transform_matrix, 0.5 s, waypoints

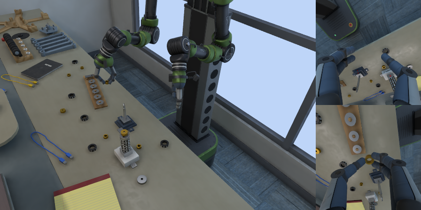R 485 -60 141, 0 -1 -100, -96 26 0, 12, tips 0 -15 145, 12 15 147, -12 14 146. L 321 300 172, 0 0 -100, 56 83 0, 61, tips 0 40 145, 12 -39 146, -12 -39 146. Base. Camera 908 947 848, -46 -62 -63, -81 59 1
right matrix: -0.264 -0.965 -0.001 0.485 -0.965 0.264 -0.011 -0.060 0.011 -0.002 -1.000 0.141; gripper: 0.012; thumb: 0.000 -0.015 0.145; index: 0.012 0.015 0.147; middle: -0.012 0.014 0.146
left matrix: -0.832 0.555 0.001 0.321 0.555 0.832 0.000 0.300 -0.001 0.001 -1.000 0.172; gripper: 0.061; thumb: 0.000 0.040 0.145; index: 0.012 -0.039 0.146; middle: -0.012 -0.039 0.146
base: 0.000 0.000 0.000

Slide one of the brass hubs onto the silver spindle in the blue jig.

right matrix: -0.080 -0.997 0.002 0.504 -0.997 0.080 -0.003 0.150 0.003 -0.002 -1.000 0.156; gripper: 0.000; thumb: 0.000 -0.009 0.143; index: 0.012 0.008 0.144; middle: -0.012 0.008 0.144
left matrix: -0.832 0.555 0.002 0.321 0.555 0.832 0.000 0.301 -0.002 0.001 -1.000 0.172
